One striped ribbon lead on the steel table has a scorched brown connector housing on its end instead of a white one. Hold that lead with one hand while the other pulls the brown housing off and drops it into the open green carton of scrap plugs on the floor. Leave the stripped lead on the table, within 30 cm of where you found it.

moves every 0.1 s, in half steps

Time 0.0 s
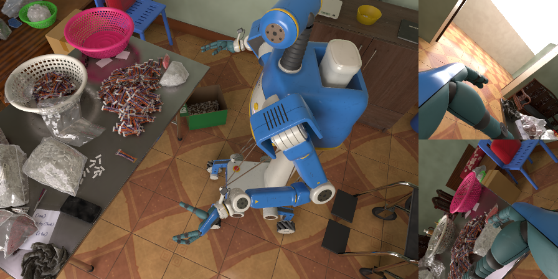C557 R507754550416507445453543577096t515488623i521606624m504606625e624751506 L483749328401509514513489599096t515512623i521394624m504394625e613753363

R500498500 L500498500
B502504495
B507513483
B514526466
B521538451
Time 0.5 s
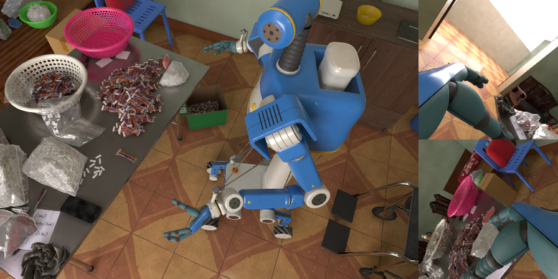C557 R511754551413506451458543580096t515488623i521606624m504606625e624751499 L472747330403509521520490597096t515512623i521394624m504394625e606753357

B526547439
B529552432
B530553430
B529551433
B525544441
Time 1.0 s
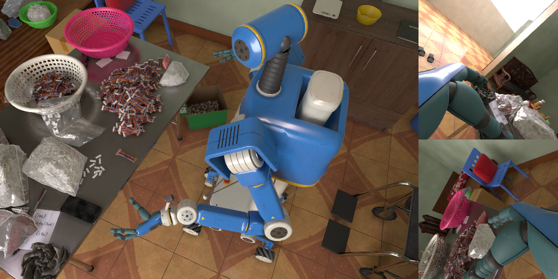C557 R521753537404507473479543588096t515488623i521606624m504606625e620751464 L430749333411509544543489590096t515512623i521394624m504394625e568753330

B520534453
B514523467
B506511485
hold
hold
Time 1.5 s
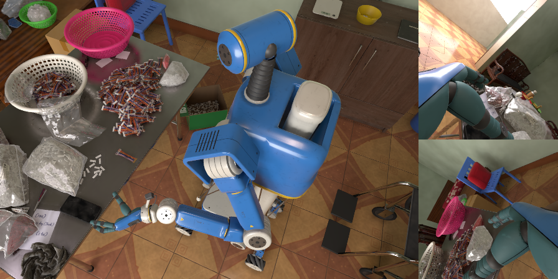C557 R524753535402507481486543589096t515488623i521606624m504606625e615751451 L417749338414509551550489586096t515512623i521394624m504394625e551753323

hold
hold
hold
hold
hold
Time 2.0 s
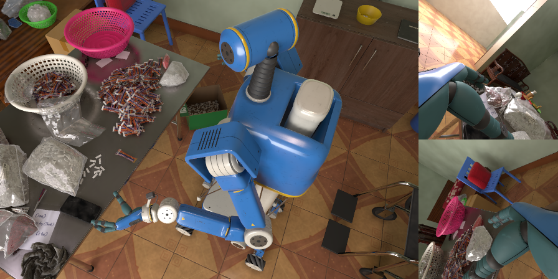C557 R524753535402507481486543589096t515488623i521606624m504606625e615751450 L417749338414509551550489586096t515512623i521394624m504394625e551753322

hold
hold
hold
hold
Li499500500m500505500
Li497500500m500529496
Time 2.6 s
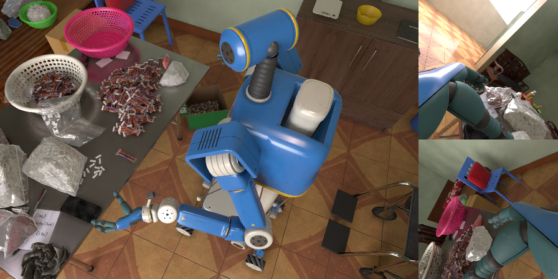C557 R524754535402507481486543589096t515488623i521606624m504606625e615751450 L418749338414509551550489586096t515512623i521394624m504395625e551753322

Li495500500m501554477
Li495500500m502553460
Lm502532455
Lm501511470
hold
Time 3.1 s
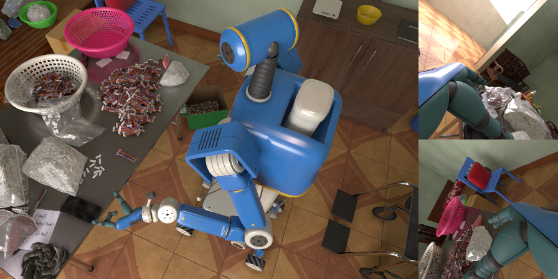C557 R524754535402507481486543589096t515488623i521606624m504606625e615751450 L418749338414509551550489586072t515512623i515395624m506456578e551753322

hold
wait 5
Rm500497500
Ri498500500m500480498
Ri496500500m500453483
Ri495500500m502444459
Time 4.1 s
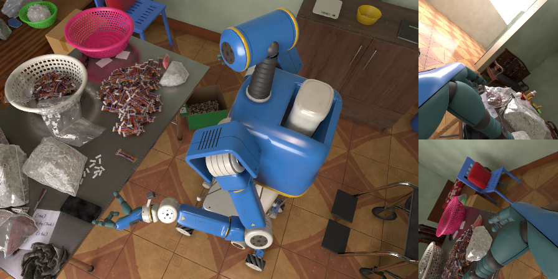C557 R524754535402507481486543589092t515488623i519606624m504583622e615751450 L418749338414509551550489586072t515512623i515395624m506456575e551753322

Rm502460454
Ri498500500m502484466
hold
hold
hold
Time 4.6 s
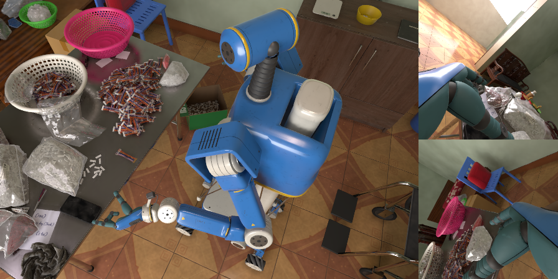C557 R524754535402507481486543589072t515488623i516605624m506544575e615751450 L418749338414509551550489586072t515512623i515395624m506456575e551753322

hold
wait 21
R486494486510492501500t500502501i499498501e511492507 L487490520495508509500t500498501i500504501
R472492472520482501500t500512501i499489501e518486516 L474478544490516515500t500489502i500517499
R457488453533470502500i500488501e510494517 L459468570483526525500t500488501i500517498
R448486445539464503500t500512501i500488499 L455462587478532531500t500487501i500514493
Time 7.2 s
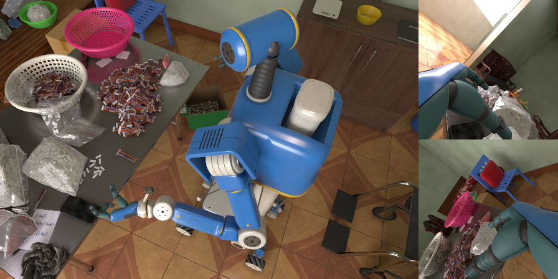C557 R519752529405510469473529592055t515498626i515594625m506544575e618749452 L413744348420504560560502580054t515503624i515412623m506456575e546755322

R441484437543460502500t500508499i500488490 L457460597477536535500i501513484
R439484438543460502500t500504498i501486483 L463460602475536536500i501511486
R439484436543458502500t500506493i501489484 L472462605475538536500t500499497i500504492
R441484437543458504500t500510486i500498493 L478464606472538534500t500496493i500502497
R441484435543458504500t500510484i500497498 L486468605472538534500t500491486
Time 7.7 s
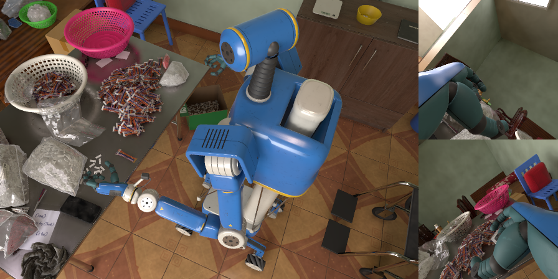C557 R506750514418521447446499584037t516509619i516578608m506544575e613754458 L406736371439498579575534558040t516495623i516423609m506456575e530761324

R441484435543460502500t501509489i500501500 L490472604472536534500t500489483
R440486433543460502500t500503502i501493497m500500499 L496478603472536534500t500491490
R440486433545460502500t500498502i500498499m500499500 L502480603470538534500t500496503i501506499m500500498e424502502
R440486433545460504500t500503497i500497499 L508486600470538534500t500502503i500501500m500500499e423496500
R440484433543460504500t501512492i501493498m500500497 L511492595468538535500t500498497i500503499
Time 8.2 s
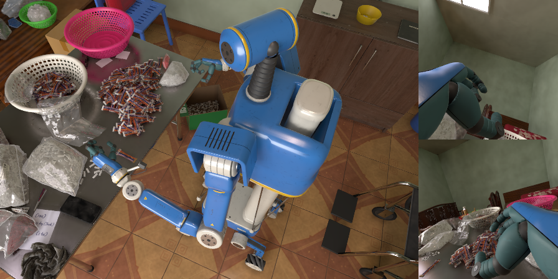C557 R492747498438542434422472556028t516516611i516574607m506543574e606757471 L406732397466506594573565522027t516484613i517428607m506456573e512762324

R440484431543460502500t500502496i500501501m500501500 L514496591468536535500t500489492i501507497m500500498
R440486431543460502500t500499499i500501501m500500501 L516500587468536533500t500499495i499498501m500500501
R440486431543460502500i499505501m500500502 L517506582468536533500t500501498i499496501
R442488429543460502500t500498500 L518512576466536533500i499494502
R442488429545460502500e414502578 L519518568464536533500e417468497
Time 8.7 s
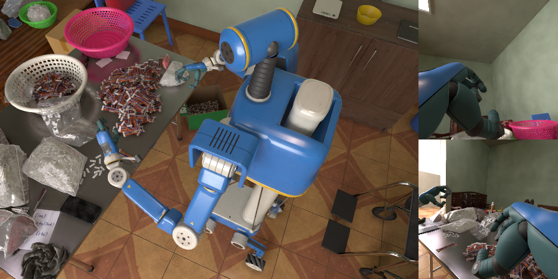C557 R478746481459564435411457514025t516519607i516575607m506544575e592759490 L410734418491526596552583483025t516481607i516426607m506456574e492757322

R444488429543460504500e403498572 L518520560464536531500e417464499
R444488427543460504500e392494569 L517524552464536529500e417460501
R443490425543460502500e384486564 L514526546462534529500e417454501
R444492427543460502500 L511528537462534529500
R444494427543460504500 L508530529461534527500
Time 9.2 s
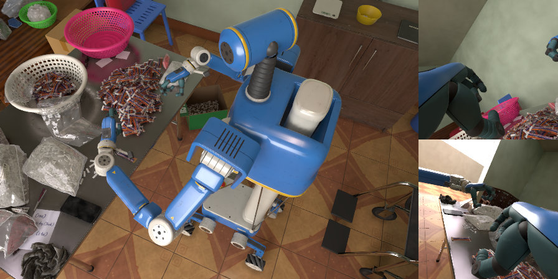C557 R464745462478586454416459464026t516519606i516575607m506544575e566756506 L414742431508557582517580443026t516482607i516425608m506456574e472748322

R446496427543460504500 L503532520461532525500
R445496423543460502500 L500530512459532526500
R445498423543460502500 L494528503457530526500
R447500422543460504500 L489526493457530524500
R447504424543460504500e370454481 L484524486457528522500
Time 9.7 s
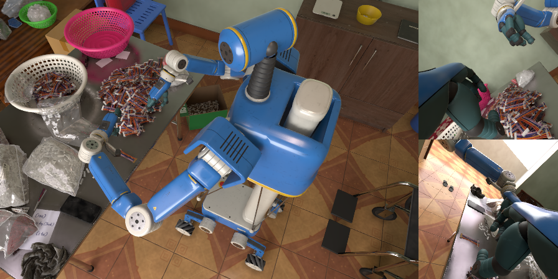C557 R450746445486597482436477426026t516519606i516575607m506544575e534747511 L413752431512583554484556419026t516482607i516425608m506456574e456734325

R449506424543460504500 L481518478457528522500
R451510424537466503500 L478512471454526520500
R451514424529472502500 L473506465454524520500
R456520429516484502500 L470500460454520516500
R462522441 L472494459459516514500
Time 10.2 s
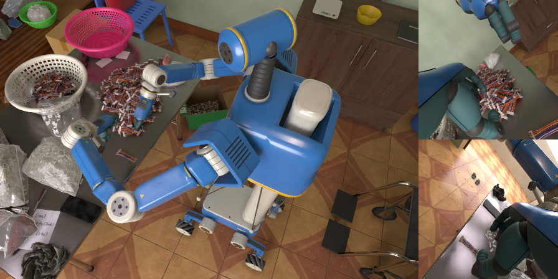C557 R438750428487599504455497411026t516519606i516575607m506544575e508737501 L406755422506598518461519410026t516482607i516425608m506456574e444719330

R473520453 L479490466467514511500
R481516466 L484488474475510507500
R491510481 L492492485484506504500
hold
hold
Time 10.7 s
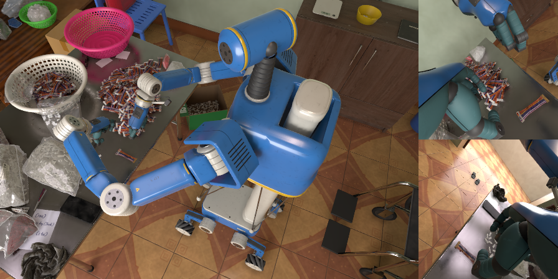C557 R434754422486599503455497411026t516519606i516575607m506544575e505737495 L403754417502600503455504411026t516482607i516425608m506456574e440712333

hold
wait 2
R504494501 L504496501
L506494501
R504494501
hold
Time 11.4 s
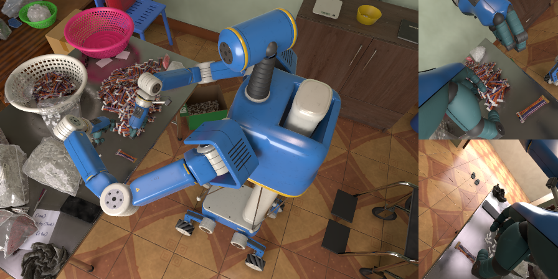C557 R435753422486599503455497411026t516519606i516575607m506544575e505737496 L403754417502600503455504411026t516482607i516425608m506456574e440712333

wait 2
R502500502 L502500502
R502508502e499512496 L502508502e501518506
R504522501e499526496 L502522502e501532506
R504538501e500540498 L502536502e501544504
R502548502e500548500 L502548502e500548502
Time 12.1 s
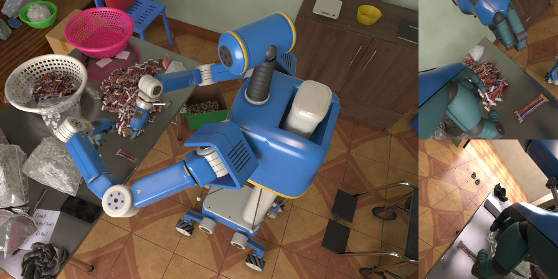C557 R435756422486599503455497411026t516519606i516575607m506544575e505741495 L403757417502600503455504411026t516482607i516425608m506456574e441717334

R500558502e502552498 L502556502e500554502
R502552500e500550498 L502552500e500552502
R502546500e498546498 L502544500e500548502
R504540499e498546498 L504540499e498546502
R504542501e498546498 L504542501e498548502
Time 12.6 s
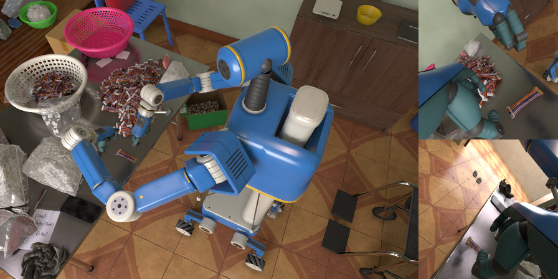C557 R435770422486599503455497411026t516519606i516575607m506544575e505753495 L403771417502600503455504411026t516482607i516425608m506456574e441729333

R502546502e500548498 L502546502e499548504
R502546502e500546498 L502544502e499548504
R502542502e498544498 L502540502e498546502
R502540500e498544498 L502540500e498546502
R502544500e498546500 L502544500e498548502
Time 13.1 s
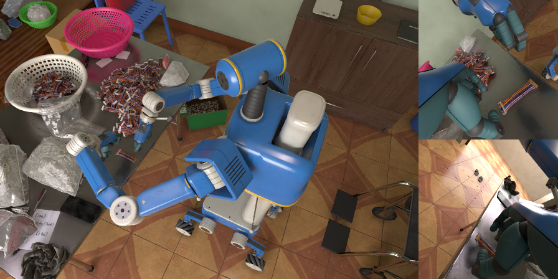C557 R435781422486599503455497411026t516519606i516575607m506544575e505765495 L403782417502600503455504411026t516482607i516425608m506456574e441740334

R502542500e498546498 L502542500e498548502
R502534502e494542501 L502534502e498544502
R502518502e494528499 L502518502e498530502
hold
hold
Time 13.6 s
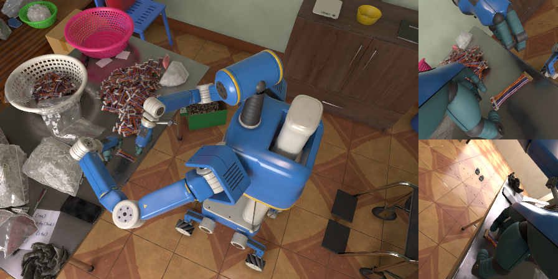C557 R434789422486599503455497411026t516519606i516575607m506544575e505773495 L403790417502600503455504411026t516482607i516425608m506456574e440749334

hold
hold
hold
R491502495 L505502505
R480504487 L508506511
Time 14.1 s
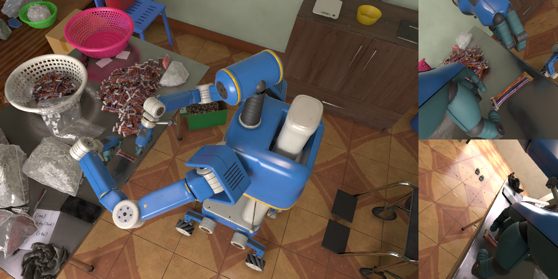C557 R434789422486599503455497411026t516519606i516575607m506544575e505773495 L403790417502600503455504411026t516482607i516425608m506456574e440748334

R465506481 L510512517
R459510477e469478480 L511516519
R454516476e466468485 L510520517
R456520476 L510522513498500502500
R463522479 L507522509
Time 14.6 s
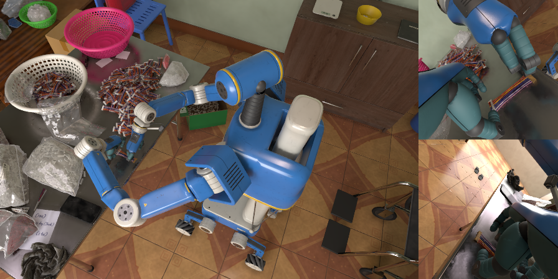C557 R424793417487599503455497411026t516519606i516575607m506544575e498768490 L405794421502600503455503411026t516482607i516425608m506456574e441751336

R472524484 L505520505
R483524490 L503516504
R491520495 L502510502
R498512498 L502504502
L502500500500500500500
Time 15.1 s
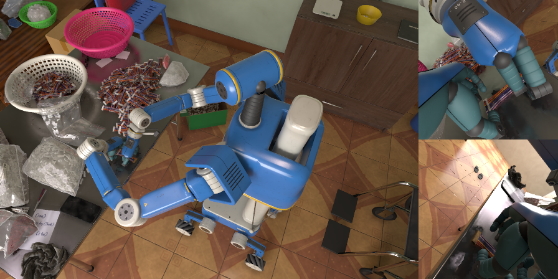C557 R419798414486599503455497411026t516519606i516575607m506544575e496768486 L405798421501600503455503411026t516482607i516425608m506456574e441752336

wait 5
L502496500
hold
hold
hold
R502498502 L502500500
R502502502 L502504502
